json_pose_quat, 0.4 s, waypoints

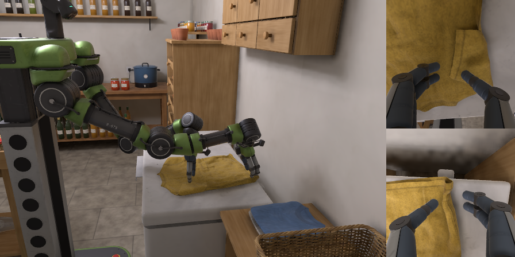R 808 -144 918, 27 4 -96, 15 -99 0, 44, tips 0 -31 145, 12 29 146, -12 30 146. L 545 -119 895, 0 2 -100, -23 -97 -2, 38, tips 0 28 145, 12 -27 147, -12 -27 147. Base. Camera 392 -1189 1484, 14 94 -32, 99 -15 1
{"right": {"position": [0.808, -0.144, 0.918], "rotation": [0.010, -0.988, -0.074, -0.137], "gripper": 0.044, "thumb": [0.000, -0.031, 0.145], "index": [0.012, 0.029, 0.146], "middle": [-0.012, 0.030, 0.146]}, "left": {"position": [0.545, -0.119, 0.895], "rotation": [0.008, -0.993, 0.115, 0.000], "gripper": 0.038, "thumb": [0.000, 0.028, 0.145], "index": [0.012, -0.027, 0.147], "middle": [-0.012, -0.027, 0.147]}, "base": [0.000, 0.000, 0.000]}

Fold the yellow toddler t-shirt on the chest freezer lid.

{"right": {"position": [0.828, -0.140, 0.899], "rotation": [0.012, -0.981, -0.075, -0.176], "index": [0.012, 0.030, 0.146]}, "left": {"position": [0.546, -0.119, 0.879], "rotation": [0.006, -0.994, 0.110, -0.003]}}
